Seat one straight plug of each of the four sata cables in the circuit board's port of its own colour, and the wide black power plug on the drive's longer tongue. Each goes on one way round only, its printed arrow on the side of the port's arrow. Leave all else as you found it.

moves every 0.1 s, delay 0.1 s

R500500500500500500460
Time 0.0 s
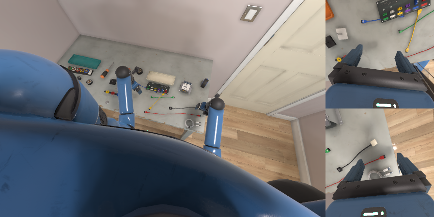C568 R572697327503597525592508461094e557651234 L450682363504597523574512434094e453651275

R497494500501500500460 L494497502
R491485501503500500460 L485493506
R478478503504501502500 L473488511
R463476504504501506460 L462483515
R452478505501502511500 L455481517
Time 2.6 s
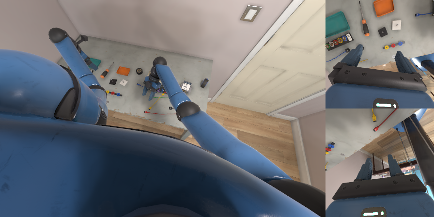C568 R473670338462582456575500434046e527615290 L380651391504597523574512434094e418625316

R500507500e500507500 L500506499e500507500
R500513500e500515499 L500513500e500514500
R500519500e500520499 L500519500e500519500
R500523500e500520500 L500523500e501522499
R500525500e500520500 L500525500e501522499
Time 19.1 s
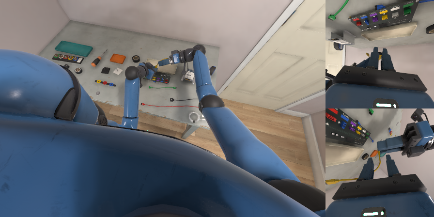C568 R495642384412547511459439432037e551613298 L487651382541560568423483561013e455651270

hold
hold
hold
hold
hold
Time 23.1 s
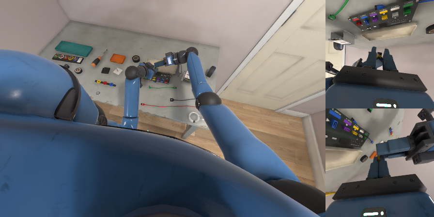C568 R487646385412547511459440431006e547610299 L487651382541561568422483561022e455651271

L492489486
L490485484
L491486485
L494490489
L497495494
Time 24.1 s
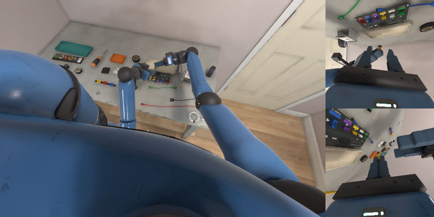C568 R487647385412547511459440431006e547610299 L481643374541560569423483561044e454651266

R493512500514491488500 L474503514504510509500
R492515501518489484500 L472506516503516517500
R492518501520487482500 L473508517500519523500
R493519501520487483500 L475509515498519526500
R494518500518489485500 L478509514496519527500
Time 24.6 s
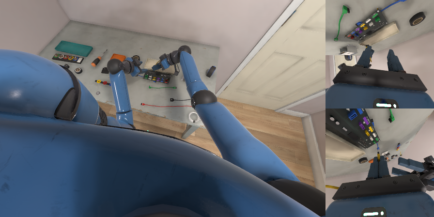C568 R483655385425565512465476409006e542608300 L467646382540569561449462577047e453650277

R496517500514491488500 L479509513494519527500
R497516500509494492500 L480509513493518527500
R498513500505497496500 L481510513493518527500
R499507500502499498500 L482510513492518526500
R500502500 L481511512491518526500
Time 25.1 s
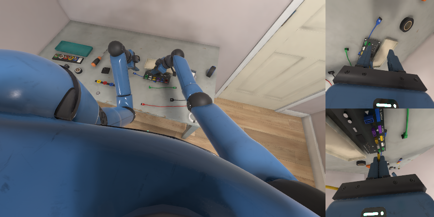C568 R481664385435574517475500403006e538609298 L455652389517590540502459591047e451644298

L480512512489518526500
L480513513488518524500
L481514513488516520500
L482515512488512515500
L487515509490506508500
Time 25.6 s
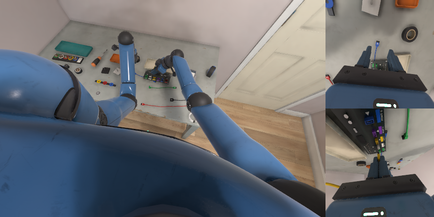C568 R481664385435574517475500403006e537609298 L444660396485597518544490589047e454637312

L492512505493502502500
L496506502
hold
hold
hold
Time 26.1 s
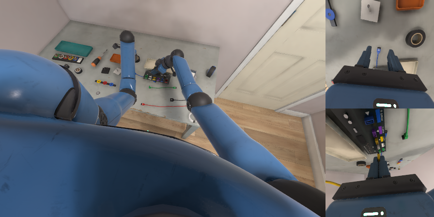C568 R481664385435574517475500403006e537609298 L441664398482598510547500588047e453633317

L500500500
hold
hold
hold
R500502499 L500502500
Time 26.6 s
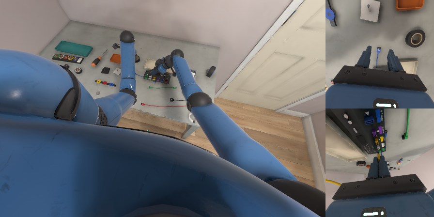C568 R481664385435574517475500403006e537609298 L441664398482598510547500588047e453633317

R500509499e500509500 L500509500e500509500
R500515500e500517500 L500516499e500517501
R500516501e500519500 L500516499e500518501
R500510501e500512500 L500510501e500511501
hold
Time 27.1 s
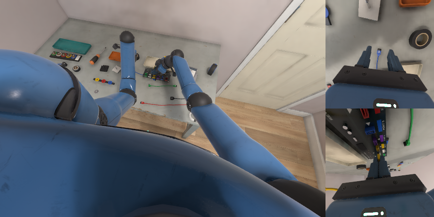C568 R481664385435574517475500403006e537609298 L441664398482598510547500588047e453633317

hold
hold
hold
hold
hold
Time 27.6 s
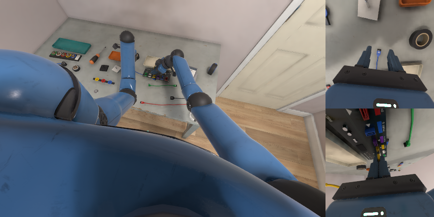C568 R481664385435574517475500403006e537609298 L441664399482598510547500588047e453633317

hold
hold
hold
hold
hold
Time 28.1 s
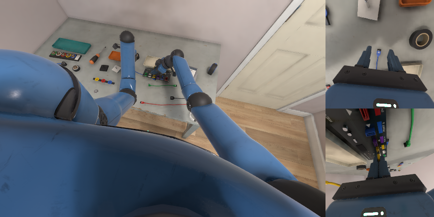C568 R481664385435574517475500403006e537609298 L441664399482598510547500588047e453633317

hold
hold
hold
hold
hold
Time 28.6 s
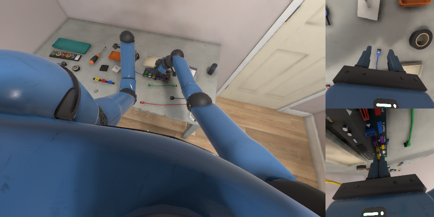C568 R481664385435574517475500403006e537609298 L441664398482598510547500588047e453633317

hold
hold
hold
hold
hold
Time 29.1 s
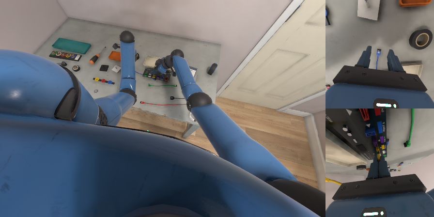C568 R481664385435574517475500403006e537609298 L441664398482598510547500588047e453633317

hold
hold
R501502500
R501504500
R501504500
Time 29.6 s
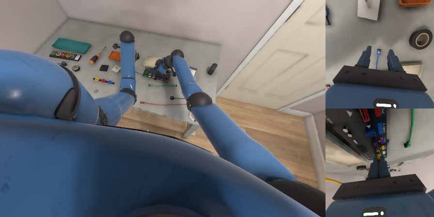C568 R481665385435574517475500403006e537609299 L441664398482598510547500588047e453633317

R500503500
R500505500
R500507500
R500508500
R500509499
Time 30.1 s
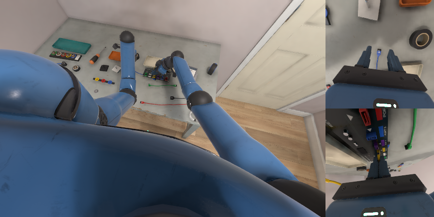C567 R481666386435574517475500403006e537608300 L441664399482598510547500588047e453633318

R500508499
hold
hold
hold
hold
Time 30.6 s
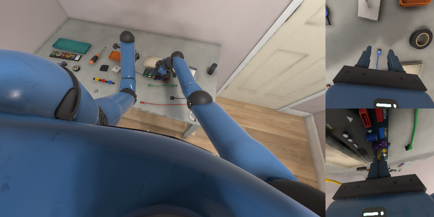C567 R481666386435574517475500403006e537608300 L441664399482598510547500588047e453633318

hold
R500507499
R499508499
R499509499
hold
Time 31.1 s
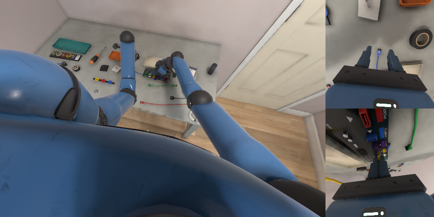C567 R481667386435574517475500403006e537607300 L441664399482598510547500588047e453633318

R500509499 L500501501
R500508499
R501505499
R501502499
R501500499
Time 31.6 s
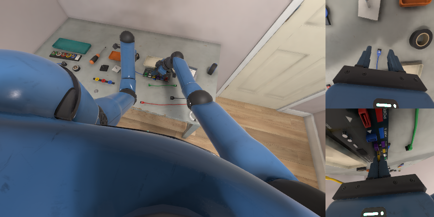C568 R481667386435574517475500403006e537607300 L441664399482598510547500588047e453633318

R501498499
hold
hold
R500500500
hold
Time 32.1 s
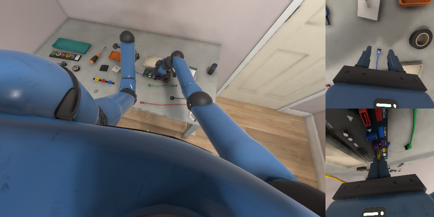C568 R481666386435574517475500403006e537609299 L441664398482598510547500588047e453633317

hold
R500503500
R499507500
R499510500500500499500
R499512500
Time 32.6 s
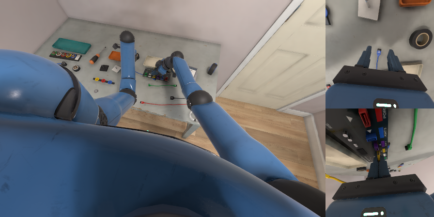C567 R481667386435574517475500403006e537608300 L441664399482598510547500588047e453633318

R500512499 L500501501
R500512499
hold
hold
hold
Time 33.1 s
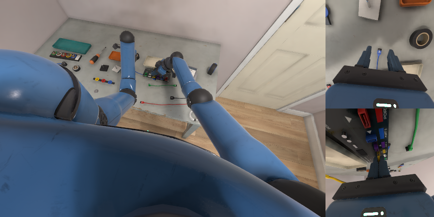C567 R481667387435574517475500403006e537606301 L441664399482598510547500588047e453633318

hold
hold
R501505499
R502500499499500499510
R502500499500500500504
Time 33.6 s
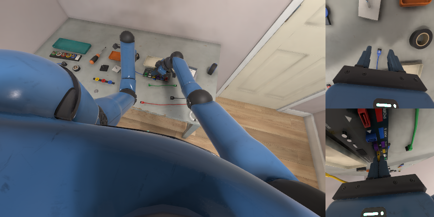C567 R481667386435574517475500403006e537607300 L441664399482598510547500588047e453633318

R501500499
R501498499
R500495500
R500491500
R500491500
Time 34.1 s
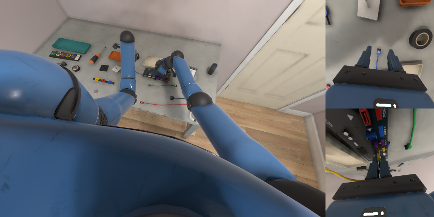C568 R481665385435574517475500403010e537609298 L441664398482598510547500588047e453633317

R500494500
hold
hold
R500499500500500500490
hold
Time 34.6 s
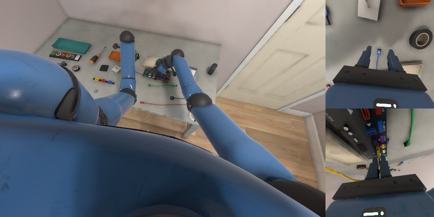C568 R481663385435574517475500403010e538610298 L441664398482598510547500588047e453633317

hold
R500500499
hold
hold
R500500500
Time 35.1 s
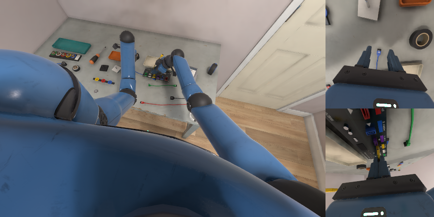C568 R481663385435574517475500403005e538610298 L441664398482598510547500588047e453633317

hold
hold
hold
hold
hold
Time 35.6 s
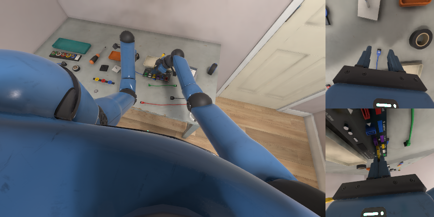C568 R481663385435574517475500403005e538610298 L441664398482598510547500588047e453633317

hold
hold
hold
hold
hold
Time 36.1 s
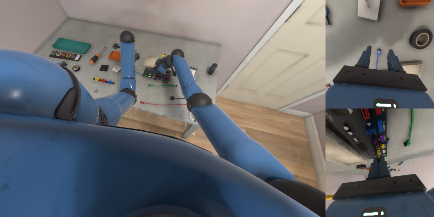C568 R481663386435574517475500403005e538610298 L441664398482598510547500588047e453633317

R500502500
R500505500
R500507499
R500509499
hold
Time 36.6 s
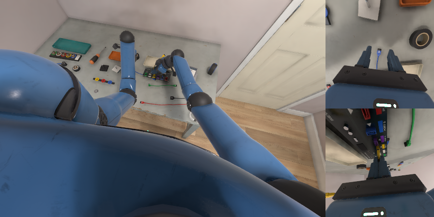C567 R481663386435573518475501403005e537609299 L441664399482598510547500588047e453633318

hold
hold
hold
hold
hold
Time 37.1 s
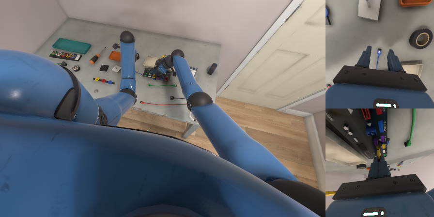C567 R481663386434573518475501403005e538609299 L441664399482598510547500588047e453633318

hold
hold
hold
hold
hold
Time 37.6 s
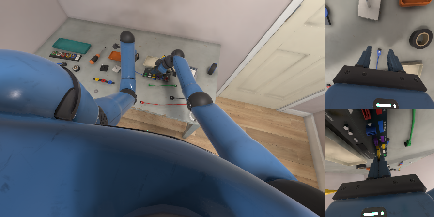C567 R481663386434573518475501403005e538609299 L441664399482598510547500588047e453633318

hold
hold
hold
hold
hold
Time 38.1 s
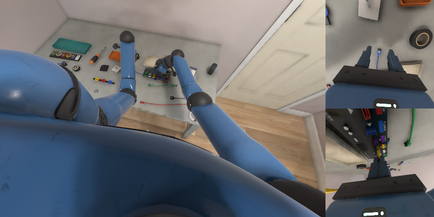C567 R481663386434573518475501403005e537609299 L441664399482598510547500588047e453633318

hold
hold
hold
R501510498
R501512498
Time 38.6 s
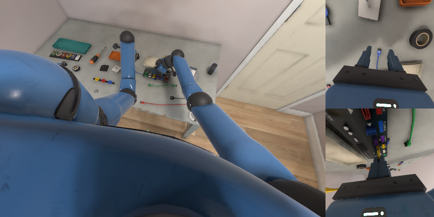C567 R481663386434573518475501403005e538609299 L441664399482598510547500588047e453633318

R501513498
R500513498
hold
hold
hold
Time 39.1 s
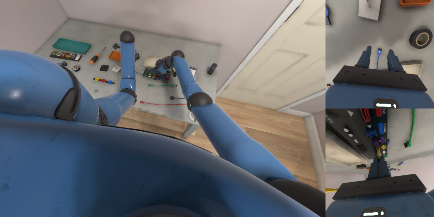C567 R481664386434573518475501403006e538609299 L441664399482598510547500588047e453633318

hold
hold
hold
hold
R500506499
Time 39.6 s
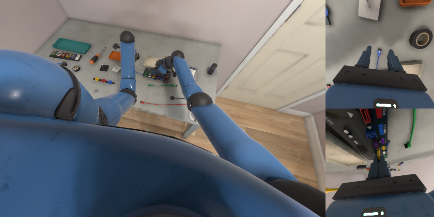C567 R481664386434573518475501403006e538609299 L441664399482598510547500588047e453633318

R500502499
R499498500
R499496500
R499496500
hold
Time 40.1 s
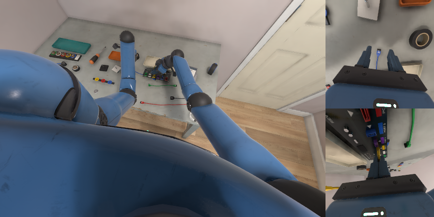C568 R481664385435574517475500403006e537610298 L441664398482598510547500588047e453633317

R500497500
hold
hold
hold
hold
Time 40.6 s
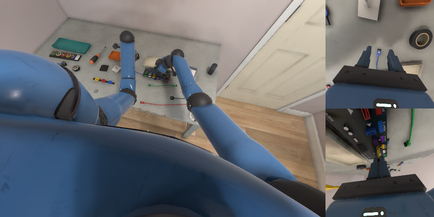C568 R481663385435574517475500403005e538610298 L441664398482598510547500588047e453633317

hold
R500500499500500500510 L500507500500499500479
R500500499500500500509 L501515500
L501516499
L500514500
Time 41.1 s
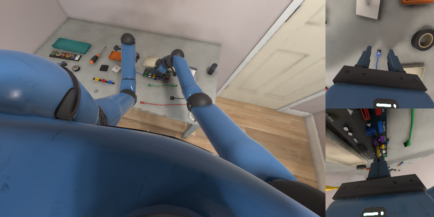C568 R481663385435574517475500403005e538610298 L441668398482598510547500588047e453634316

R503496499 L500512500
R507492498 L500509500
R511486497 L500506499
R514480496 L500504499500500500474
R516472495
